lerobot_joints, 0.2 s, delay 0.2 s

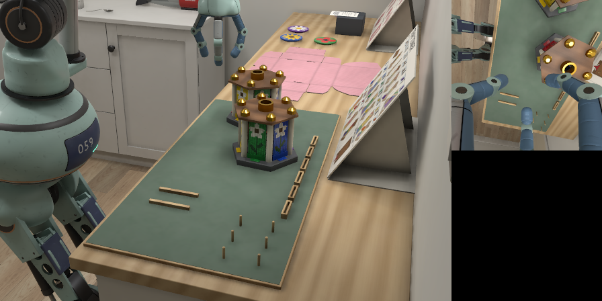R joints -14 5 115 -2 53 29, 383 95 260, 0 0 -100, 97 -23 0, 60, tips 0 -38 146, 33 19 147, -33 19 146. Torso joints 286. Base. Camera 767 -1017 634, -28 84 -46, 95 32 0
{"j1.pos": -14.2, "j2.pos": 5.5, "j3.pos": 114.8, "j4.pos": -2.4, "j5.pos": 52.8, "j6.pos": 28.7, "grip.pos": 42, "thumb_x.pos": 0.0, "thumb_y.pos": -37.8, "thumb_z.pos": 146.4, "index_x.pos": 32.8, "index_y.pos": 18.8, "index_z.pos": 146.6, "middle_x.pos": -32.7, "middle_y.pos": 19.1, "middle_z.pos": 146.4, "t1.pos": 286.3, "forward.pos": 0.0, "left.pos": 0.0, "turn_left.pos": 0.0}

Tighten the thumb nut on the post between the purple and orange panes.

{"done": true}
